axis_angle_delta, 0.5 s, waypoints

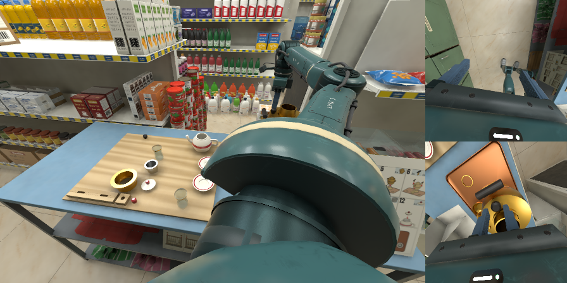R 125 -795 1076, -1 -2 -100, 4 -100 2, 31. L 452 369 1133, 0 0 -100, 0 -100 0, 110. Base. Head -63 38. Camera 69 -77 1382, 36 -70 -62, -89 -46 0

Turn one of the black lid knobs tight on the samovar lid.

right position: 0.0 0.0 -2.0; rotation: 0.00 0.01 1.00 47.8
left position: 0.0 0.0 0.0
base: 0.0 0.0 0.0
head: 0.1 0.0
